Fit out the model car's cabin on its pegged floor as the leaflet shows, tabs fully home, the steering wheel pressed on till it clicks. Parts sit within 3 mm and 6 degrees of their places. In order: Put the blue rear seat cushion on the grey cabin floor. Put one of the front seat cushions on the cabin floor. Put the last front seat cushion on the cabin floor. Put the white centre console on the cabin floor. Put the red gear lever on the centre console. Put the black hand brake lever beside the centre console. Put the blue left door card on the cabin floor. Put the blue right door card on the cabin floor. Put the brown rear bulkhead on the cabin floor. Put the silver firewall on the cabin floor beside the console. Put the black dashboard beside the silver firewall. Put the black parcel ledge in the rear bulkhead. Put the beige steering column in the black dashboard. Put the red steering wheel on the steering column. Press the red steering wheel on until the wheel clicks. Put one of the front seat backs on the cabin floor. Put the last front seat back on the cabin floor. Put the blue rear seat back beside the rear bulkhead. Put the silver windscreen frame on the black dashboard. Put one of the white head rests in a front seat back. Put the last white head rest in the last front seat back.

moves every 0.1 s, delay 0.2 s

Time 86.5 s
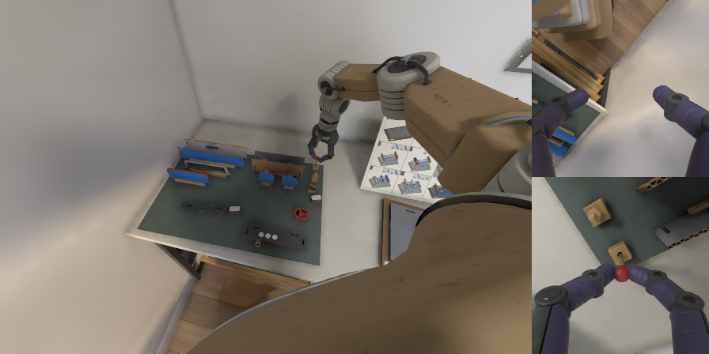C552 R555644389500600500425500567009t500488646i500514647e570550342 L420537230500600500412500452060t500539646i500462646e412477173 E469552

R500468498
R500477498
R500484498
R500492498
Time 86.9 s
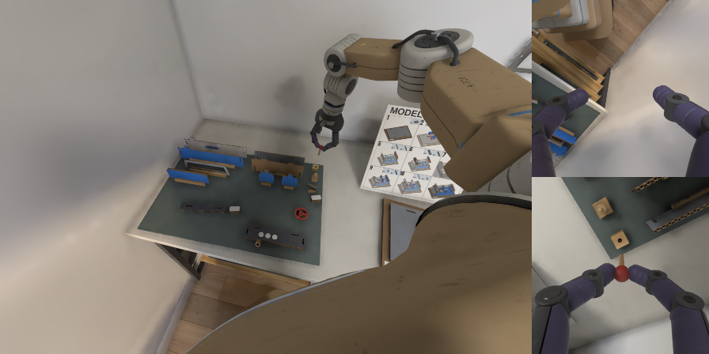C552 R555629389500600500425499567009t500488646i500514647e575542342 L419537230500600500412500452060t500539646i500462646e412477173 E469552

hold
hold
hold
hold
B497498496
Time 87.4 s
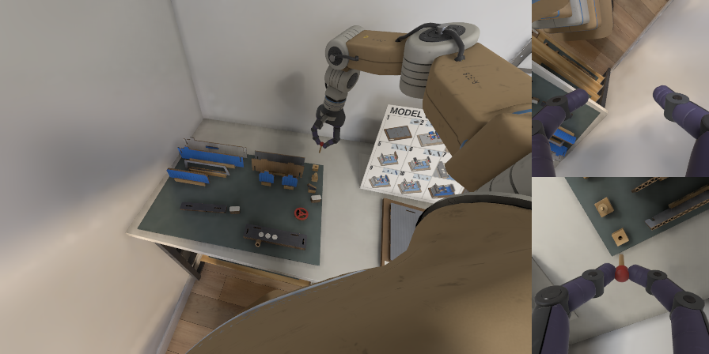C552 R555627389500600500425500567009t500488646i500514647e575540342 L419537230500600500412500452060t500539646i500462646e412477173 E469552

B488494484
B476488467
B465483452
B457480443
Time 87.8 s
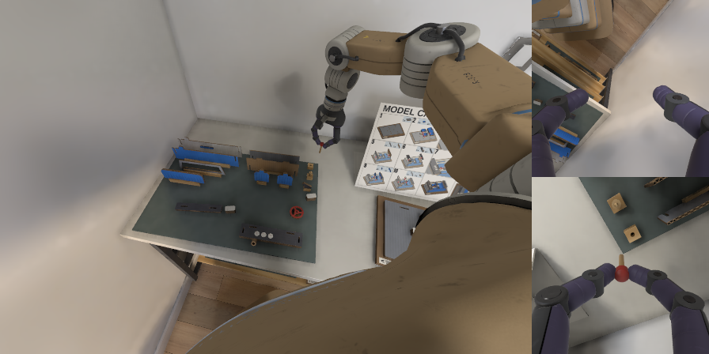C552 R556627388500600500425501567009t500488646i500514647e574539343 L420538229500600500412500452060t500539646i500462646e414477171 E469552

B452478435
B453479436
B456480441
B464483451
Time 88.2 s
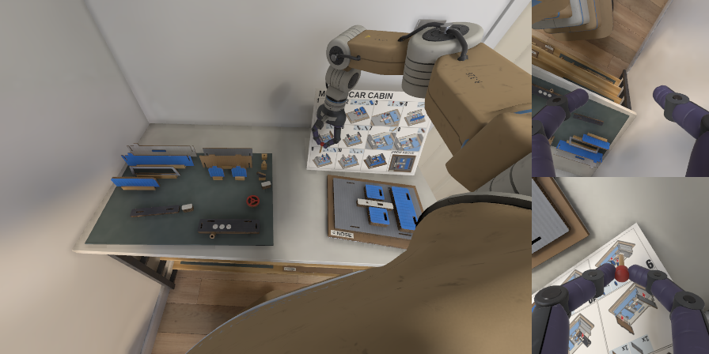C552 R555627388499600500426500567009t500488646i500514647e570539345 L420537229500600500412500452060t500539646i500462646e411477171 E469552

B476488467
B488494484
hold
R497499500500500499500
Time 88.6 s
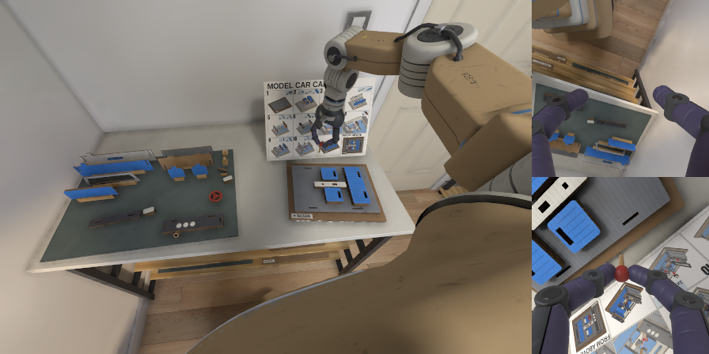C552 R554627389499600500425499567009t500488646i500514647e572540344 L419537230500600500412500452060t500539646i500462646e410477174 E469552

hold
R503498498
hold
hold
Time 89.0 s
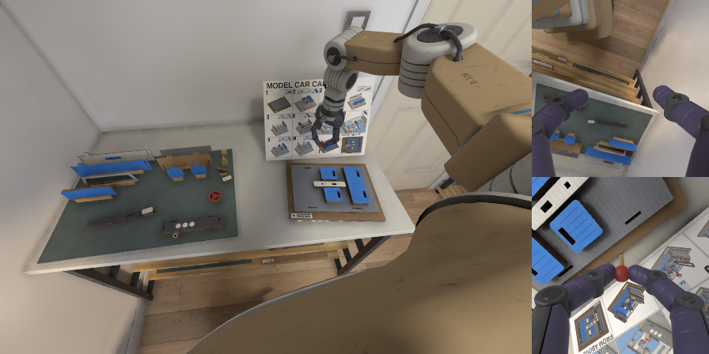C552 R555627388500600500425500567009t500488646i500514647e575540342 L419538230500600500412500452060t500539646i500462646e413477173 E469552

hold
hold
hold
R501499490500498500500
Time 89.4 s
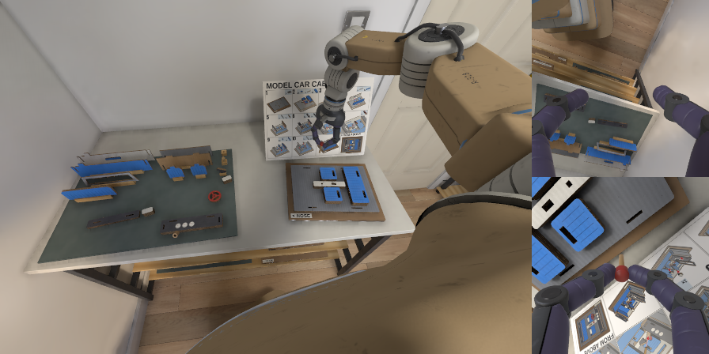C552 R555627389500600500425500567009t500488646i500514647e575540342 L419537230500600500412500452060t500539646i500462646e412477173 E469552

R501500479501496500500e523493497
R502501466501493500500e533491493
R502503455500492501500e536496489
R502506453500491501500e532500489
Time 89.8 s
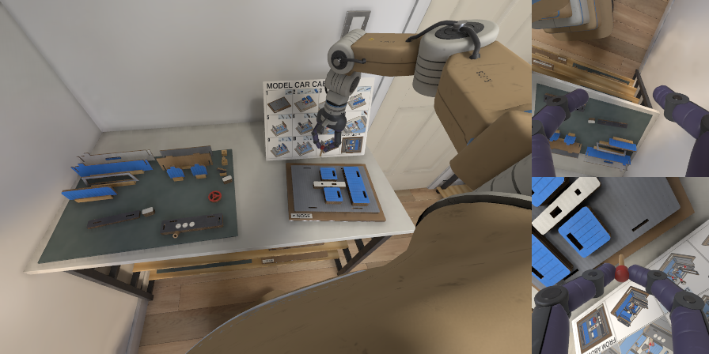C552 R555627383501600501423500563009t500488646i500514647e581538341 L420538230500600500412500452060t500539646i500462646e412477172 E469552

R502510457500492501500
R501516471500495500500
R500520485499497500500
R500517494
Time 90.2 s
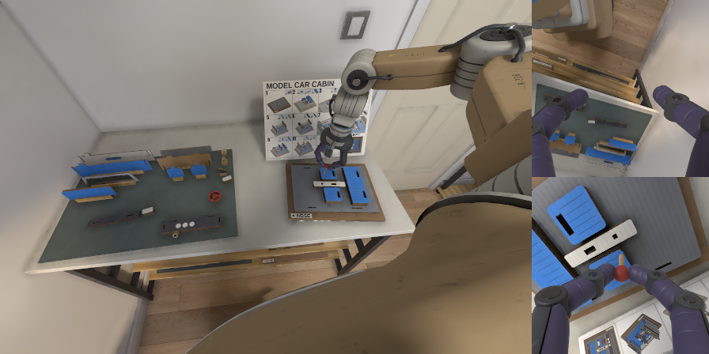C552 R556632365500600502416499554009t500488646i500514647e594538337 L419538230500600500412500452060t500539646i500462646e412477173 E469552

R500511498
R500504499
hold
hold
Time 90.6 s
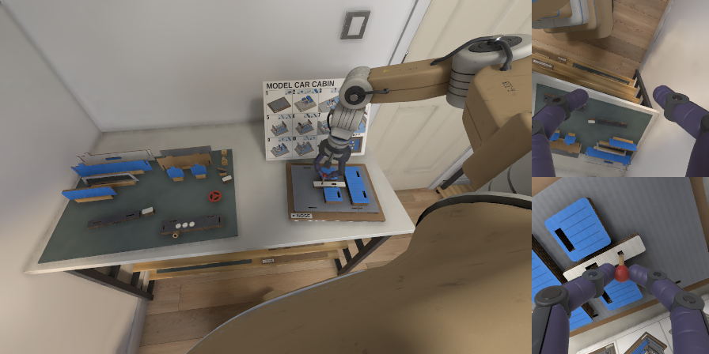C552 R556639363500600501415499552009t500488646i500514647e595541336 L419538230500600500412500452060t500539646i500462646e412477173 E469552

hold
R500499499
hold
R500500498
R500501498
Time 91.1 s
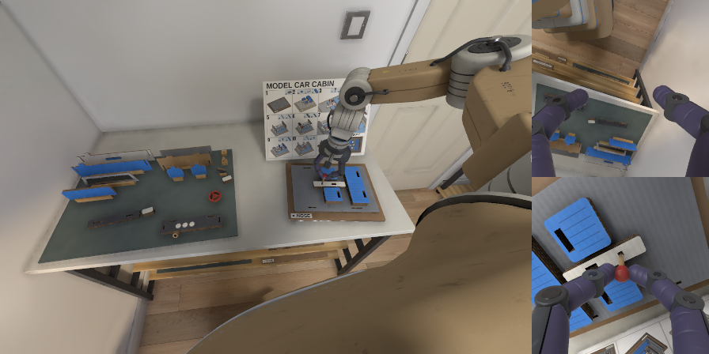C552 R556639363499600501415499552009t500488646i500514647e594542336 L419538230500600500412500452060t500539646i500462646e412477173 E469552

R500502499
R500503499
R500504499
R500504499
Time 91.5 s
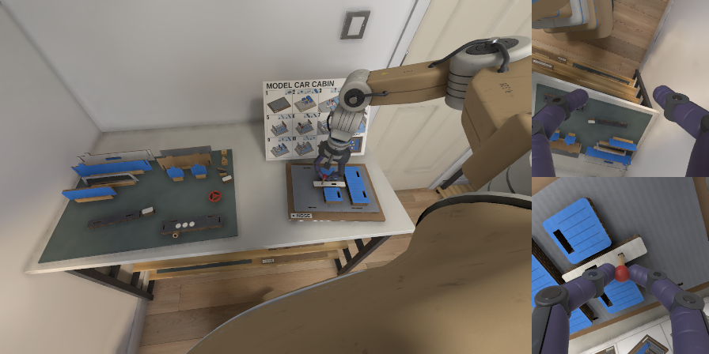C552 R556640363500600501415499552009t500488646i500514647e594542336 L419538230500600500412500452060t500539646i500462646e412477173 E469552

R500503499
R500503499
R500503498
R500503498
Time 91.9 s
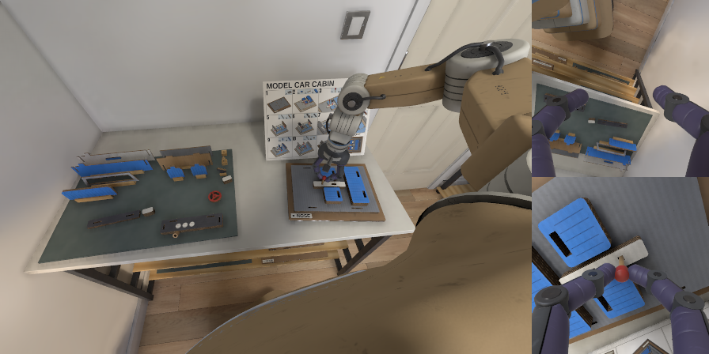C552 R556642363500600501415499552009t500488646i500514647e594543337 L419538230500600500412500452060t500539646i500462646e412477173 E469552

R500503499
hold
hold
R500499499
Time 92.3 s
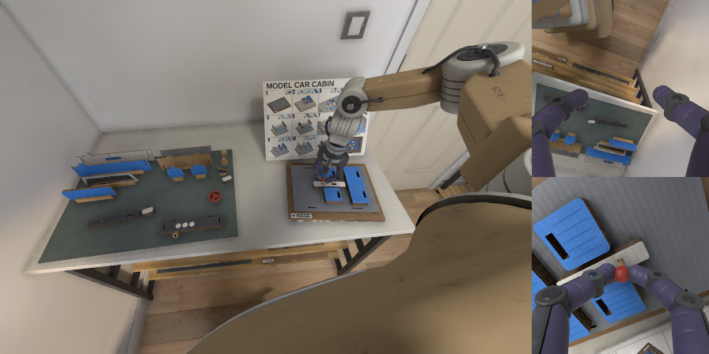C552 R556644363499600501415499552009t500488646i500514647e593544337 L419538230500600500412500452060t500539646i500462646e412477173 E469552

hold
hold
hold
hold
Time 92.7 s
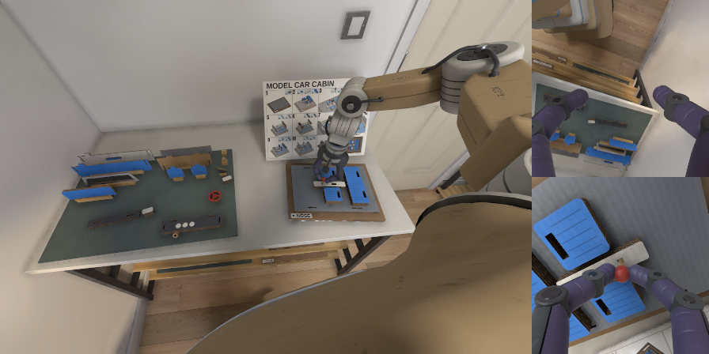C552 R556644363499600501415499552009t500488646i500514647e593544337 L419538230500600500412500452060t500539646i500462646e412477173 E469552

hold
R501499498t500504498i500495498
Rt500499500i500499500
Rt500498500i500502500
Rt500496500i500504500
Rt500490500i500509500
hold
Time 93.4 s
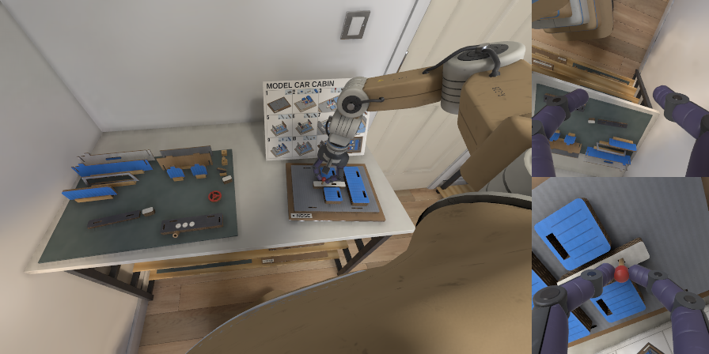C552 R556644363499600501415499552011t500487647i500515647e593544337 L419538230500600500412500452060t500539646i500462646e412477173 E469552

Rt500494500i500504500
hold
R500494499
R500486499t500501500i500499500
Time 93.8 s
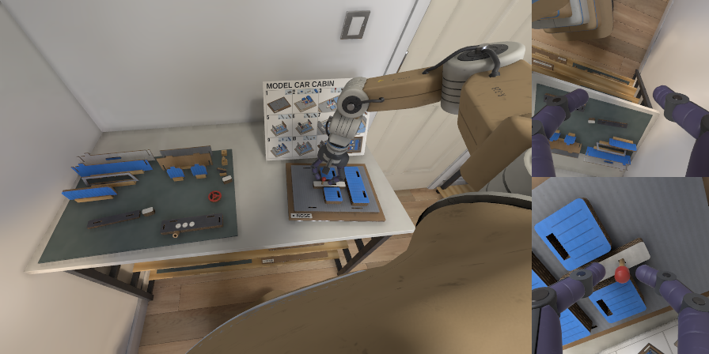C552 R556644363499600501415499552028t500477647i500523647e593544337 L419538230500600500412500452060t500539646i500462646e412477173 E469552

R499479499
R499475499
R500478499
R500484499
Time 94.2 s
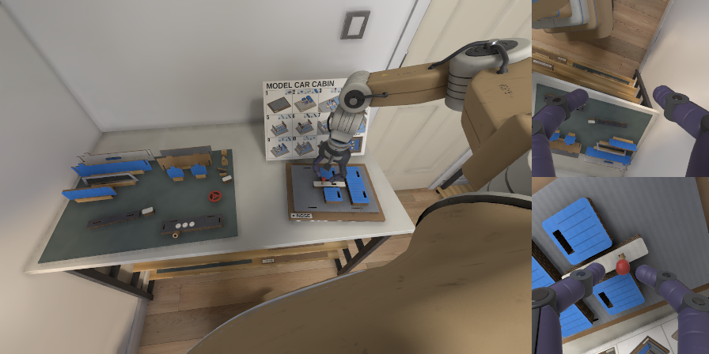C552 R556639363499600501415499552027t500478646i500522647e595542336 L419538230500600500412500452060t500539646i500462646e412477173 E469552

R500490499
hold
hold
hold
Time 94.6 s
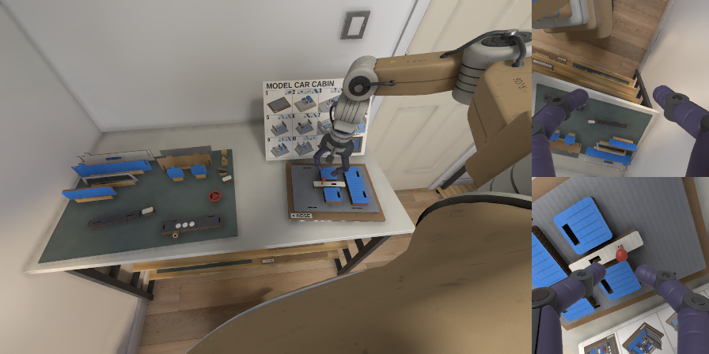C552 R556633363499600501415499552027t500478646i500522647e596540336 L419538230500600500412500452060t500539646i500462646e412477173 E469552

hold
B501501501
B506505510
R499498499 B515512526
B525520542
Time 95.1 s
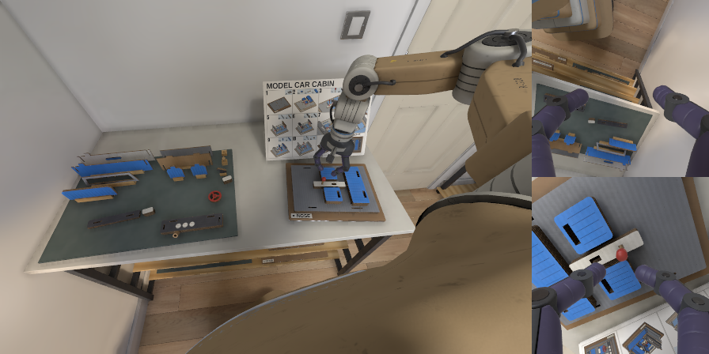C552 R556633363499600501415499552027t500478646i500522647e596540336 L419537230500600500412500452060t500539646i500462646e412477173 E469552

B531526552
B533529556
B532527554
B527522545
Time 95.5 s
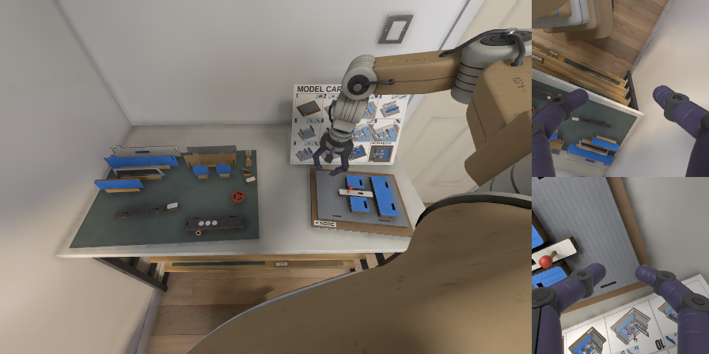C552 R555632363499600501415499552027t500478646i500522647e595539336 L418538230500600500412500452060t500539646i500462646e411477173 E469552

B518515529
B508507513
hold
R503499499
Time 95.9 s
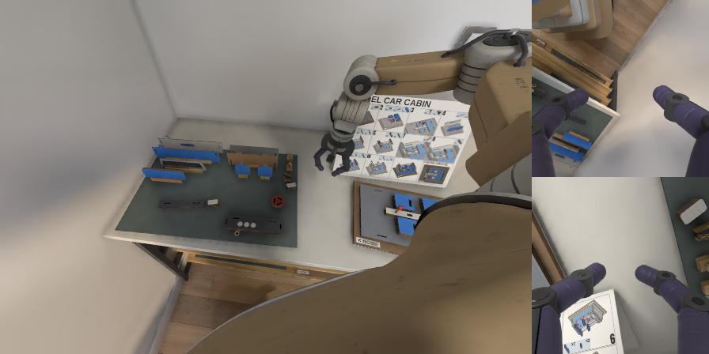C552 R557632362500600501415499552027t500478646i500522647e598539335 L420538229500600500412500452060t500539646i500462646e414477172 E469552

hold
hold
hold
hold
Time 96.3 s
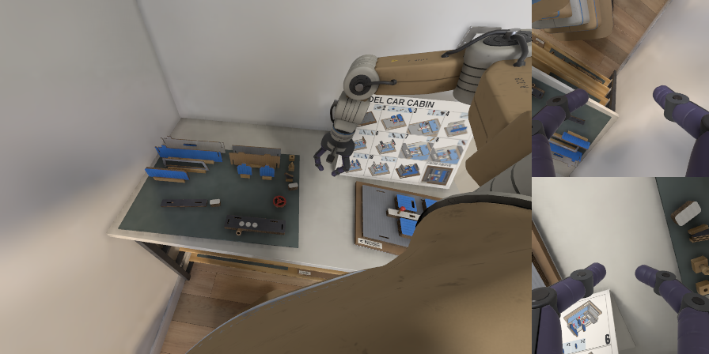C552 R556632363499600501415499552027t500478646i500522647e596539336 L419537230500600500412500452060t500539646i500462646e412477173 E469552

hold
hold
hold
R495500501500491500500t500501500i500498500
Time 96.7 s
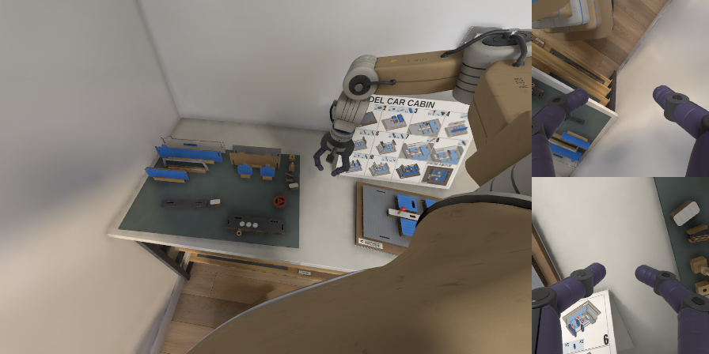C552 R556632363499600501415499552027t500478646i500522647e596539336 L419538230500600500412500452060t500539646i500462646e412477173 E469552

R490501503500481500500
R484502505500470499500
R480503507500462499500
R478504508500458500500
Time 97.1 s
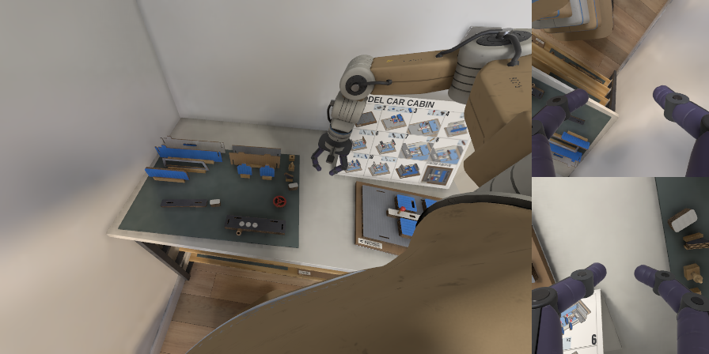C552 R554633364499600501408499540025t500479646i500520647e594540337 L419538230500600500412500452060t500539646i500462646e412477173 E469552

R478505508500457500500
R477505508501456500500e471497509
R477504508501456500500
R478503508500456499500
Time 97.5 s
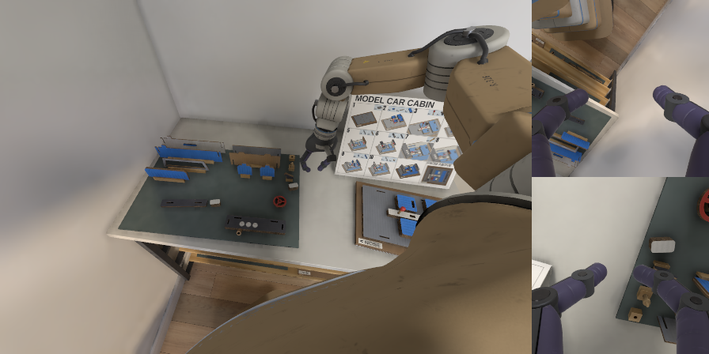C552 R545635368500600500402500480024t500479646i500520647e584540340 L419538230500600500412500452060t500539646i500462646e412477173 E469552

R478504508500456499500
R478504509500457500500
R480505508500459500500
R483509506501466501500
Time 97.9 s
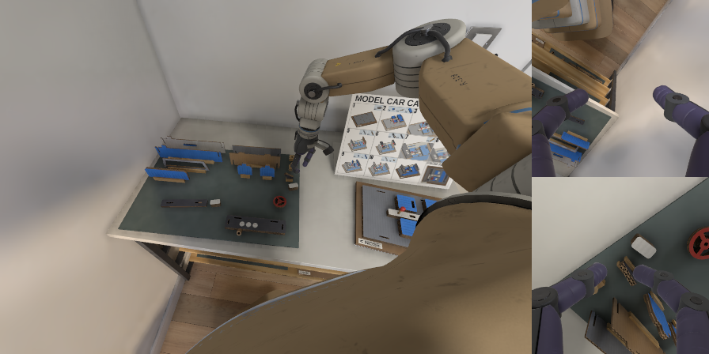C552 R535638372500600499436500423024t500479646i500520647e570539343 L419538230500600500412500452060t500539646i500462646e412477173 E469552

R487514504501474501500
R493514502501485500500
R498511500501494500500
R500507499
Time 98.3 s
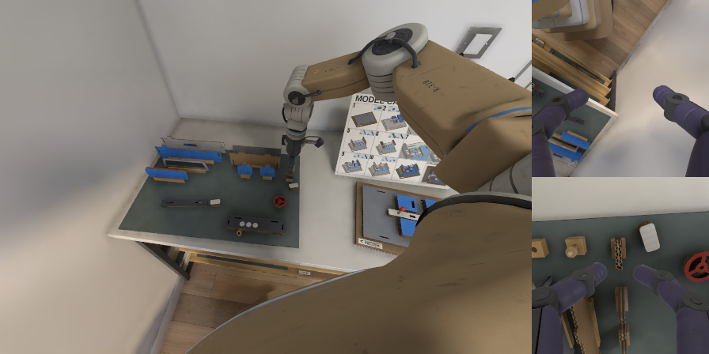C552 R528643375500600499483499401024t500479646i500520647e560542343 L420538230500600500412500452060t500539646i500462646e412477173 E469552

hold
hold
hold
R500507499
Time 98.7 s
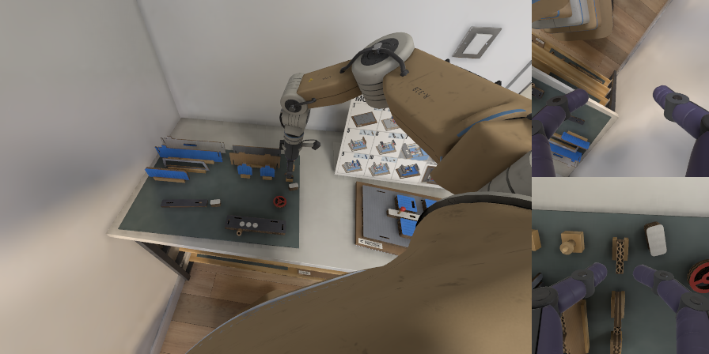C552 R527647375500600500488500401024t500479646i500520647e558544343 L420538230500600500412500452060t500539646i500462646e412477173 E469552

R500515499
R500516499
R500512499
R500506499e497510498
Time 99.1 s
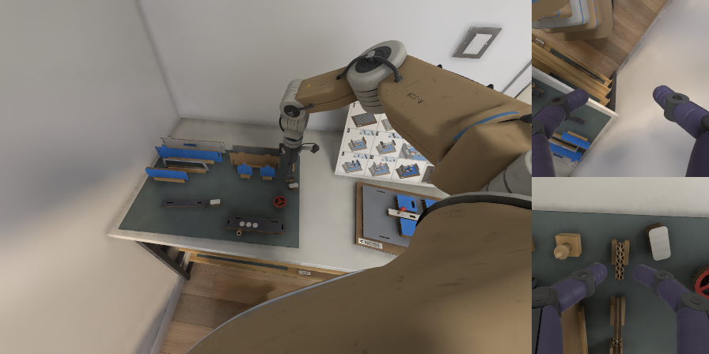C552 R527651375500600500488500401024t500479646i500520647e556547343 L420538230500600500412500452060t500539646i500462646e412477173 E469552

hold
hold
hold
Rt500506500i500495500
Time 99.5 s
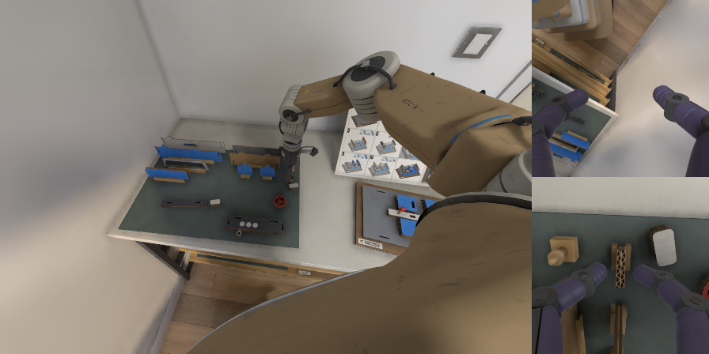C552 R527654376500600500488500401024t500479646i500520647e555551342 L420538230500600500412500452060t500539646i500462646e412477173 E469552

hold
Rt500506500i500494500
Rt500506500i500494500
Rt500506500i500494500
Rt500506500i500494500
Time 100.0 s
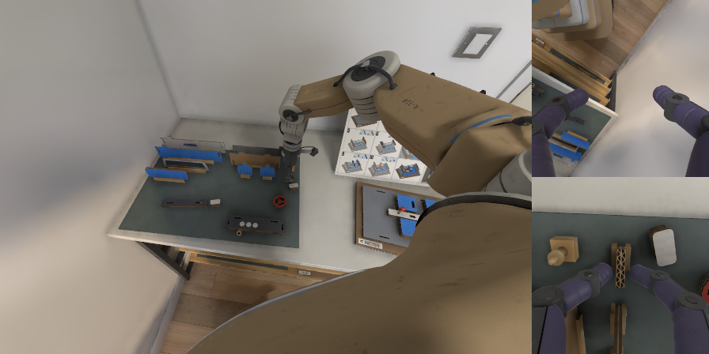C552 R527654376500600500488500401014t500485646i500515647e555551342 L420538230500600500412500452060t500539646i500462646e412477173 E469552

Rt500506500i500494500
Rt500504498i500495497
Rt500506496i500490494
Rt500507496i500489494
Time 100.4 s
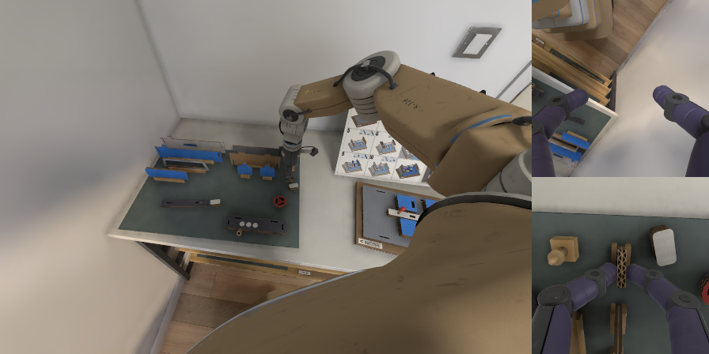C552 R527654376500600500488500401005t500490647i500511648e555551342 L420538230500600500412500452060t500539646i500462646e412477173 E469552

R501493499t500508497i500488496
R501483499i500489496
R500474499
R501469498
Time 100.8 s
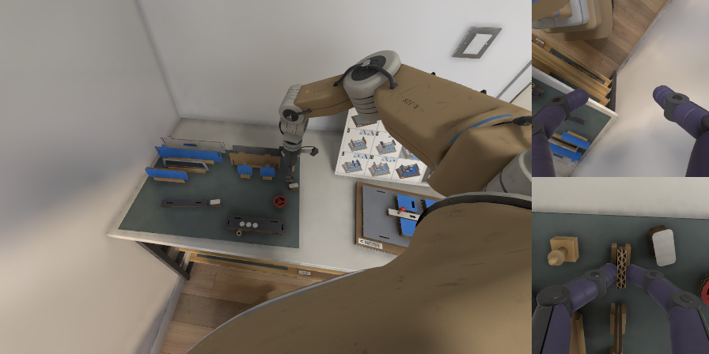C552 R527653376500600500488500401003t500491646i500511646e556550342 L420538230500600500412500452060t500539646i500462646e412477173 E469552

R501472498
R500479499
R500488499
R501494499
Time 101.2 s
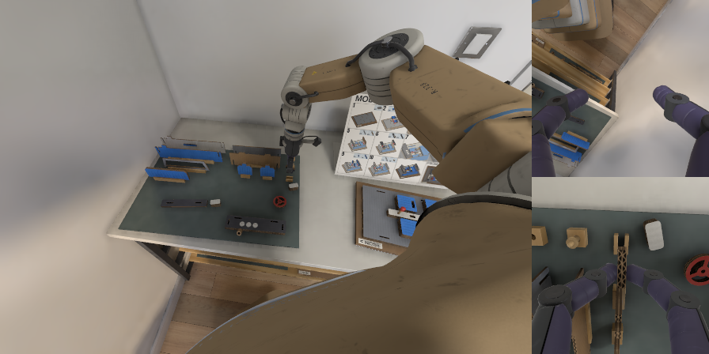C552 R527642376500600501488501401003t500491646i500511647e560542343 L420538230500600500412500452060t500539646i500462646e412477173 E469552

hold
hold
hold
B498498497
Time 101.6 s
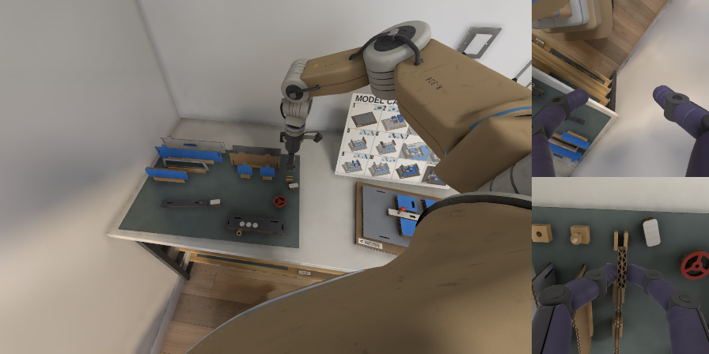C552 R527639376500600500488500401003t500491646i500511647e561540343 L420538230500600500412500452060t500539646i500462646e412477173 E469552

B490492486
B479484472
B470477460
R505498498 B464472452
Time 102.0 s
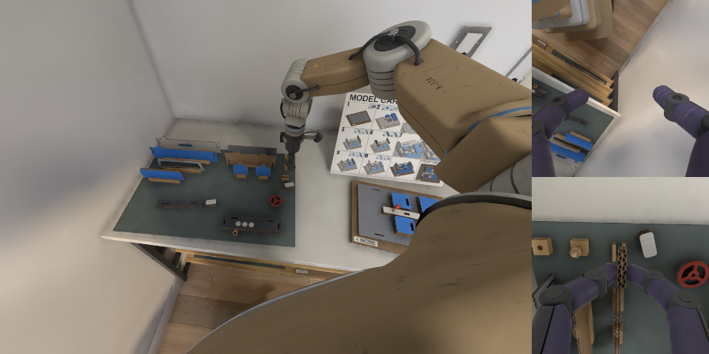C552 R528639375501600500488500401003t500491646i500511647e560540344 L420538230501600500412500452060t500539646i500462646e414477171 E469552

B460469448
B462471450
B466474455
B473479464
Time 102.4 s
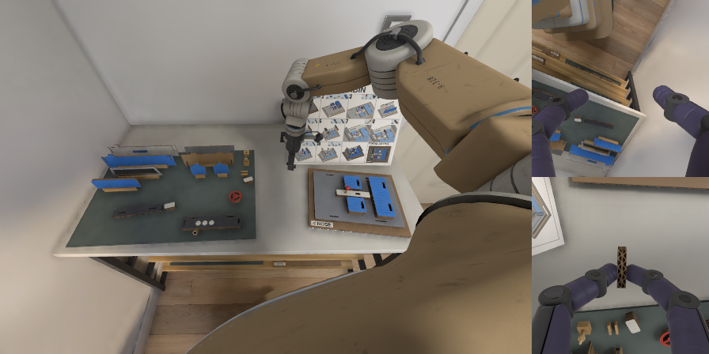C552 R527639375500600500488500401003t500491646i500511647e556540345 L420537230500600500412500452060t500539646i500462646e410477171 E469552

B484486478
hold
hold
hold
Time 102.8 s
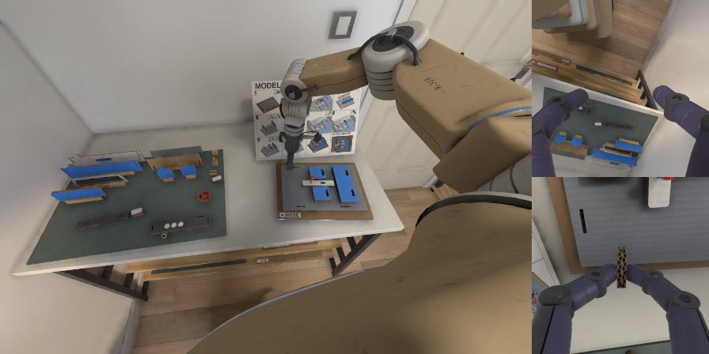C552 R525639376500600500488500401003t500491646i500511647e558540344 L419538230500600500412500452060t500539646i500462646e410477173 E469552

hold
hold
hold
hold
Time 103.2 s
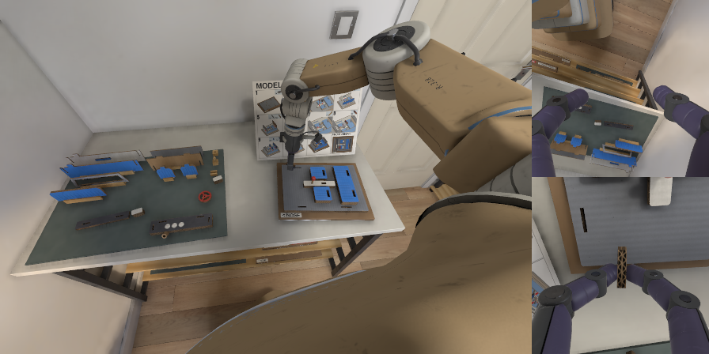C552 R527639376500600500488500401003t500491646i500511647e561540343 L420538230500600500412500452060t500539646i500462646e413477173 E469552

hold
hold
hold
R511495495500499500500
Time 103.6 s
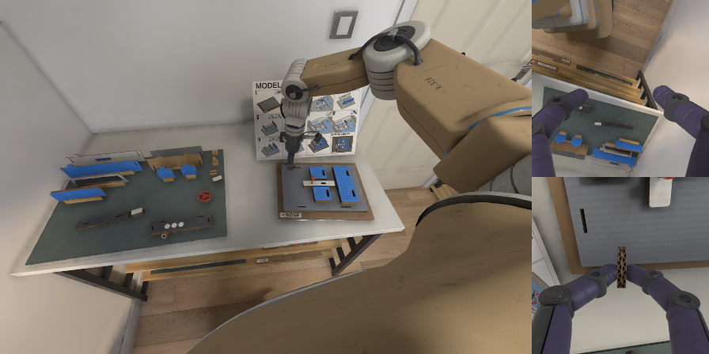C552 R527639376500600500488500401003t500491646i500511647e561540343 L419538230500600500412500452060t500539646i500462646e412477173 E469552

R523491490500498500500
R537486485499496500500
R547484481499495500500
R550489480499495500500
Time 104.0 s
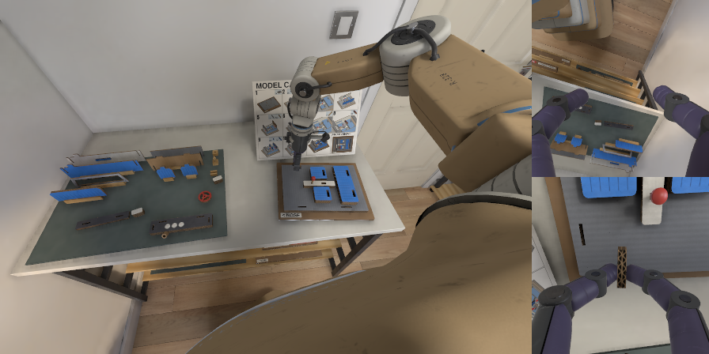C552 R533636373500600500490500400003t500491646i500511647e567539343 L420538230500600500412500452060t500539646i500462646e412477173 E469552

R545498481498495500500
R531513487
R516524493499499500500
R505521497500499500500
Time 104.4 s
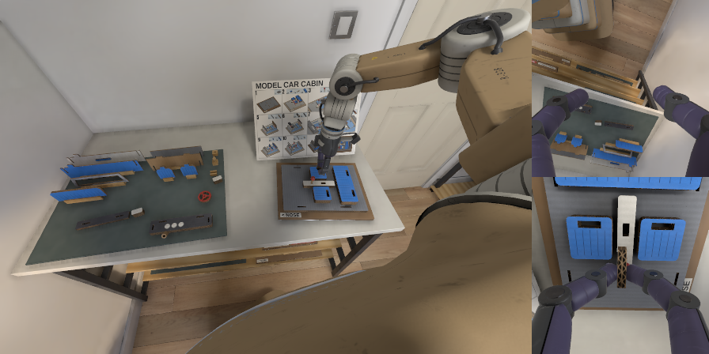C552 R553634365500600499498499400003t500491646i500511647e587535339 L419538230500600500412500452060t500539646i500462646e412477173 E469552

R501515498
R500506499
hold
hold
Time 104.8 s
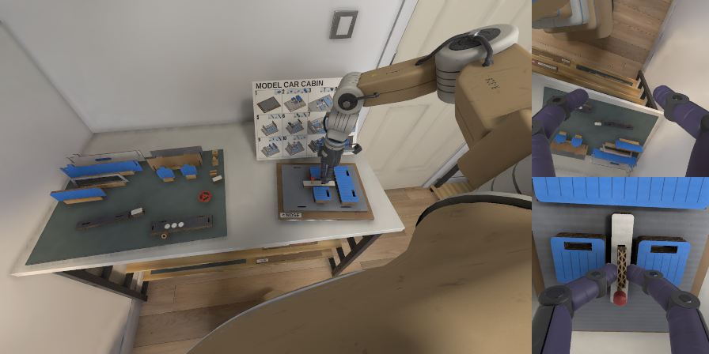C552 R555643364500600498499498400003t500491646i500511647e589540339 L419538230500600500412500452060t500539646i500462646e412477173 E469552

hold
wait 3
R499499499
hold
hold
